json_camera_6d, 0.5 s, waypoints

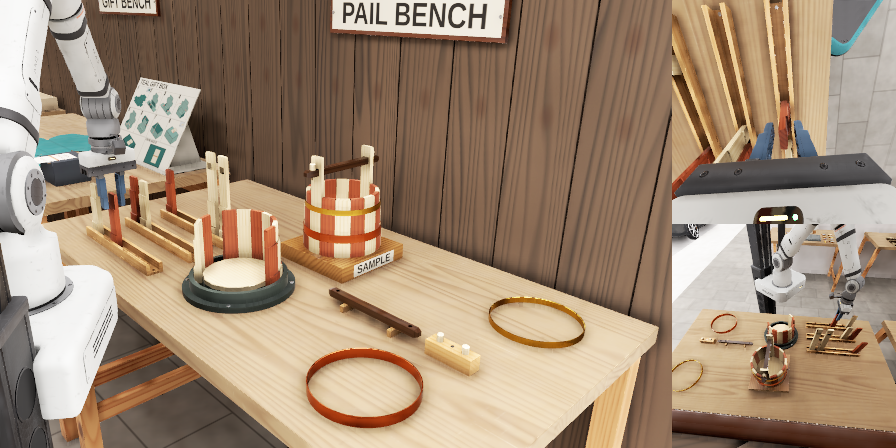R -512 -51 1360, -1 94 35, -73 23 -64, 28. Base. Camera 547, 1 -94 -35
{"arm": {"position": [-0.512, -0.051, 1.360], "rotation": [0.684, 0.262, -0.681, -0.729, 0.231, -0.644], "gripper": 0.028}, "base": [0.000, 0.000, 0.000]}

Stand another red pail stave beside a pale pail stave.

{"arm": {"position": [-0.512, -0.051, 1.360], "rotation": [0.684, 0.262, -0.680, -0.729, 0.232, -0.644], "gripper": 0.000}, "base": [0.000, 0.000, 0.000]}
